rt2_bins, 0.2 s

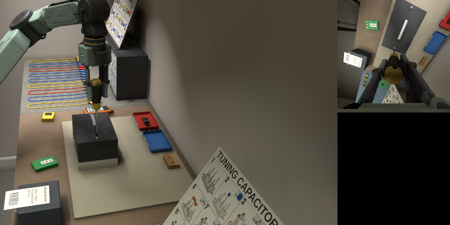R 609 -54 293, 0 -5 -100, 93 37 -2, 32. Base. Camera 473 -1078 750, 31 84 -45, 95 -31 7

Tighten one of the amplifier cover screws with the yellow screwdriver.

0 128 128 128 128 128 219 207 128 128 128
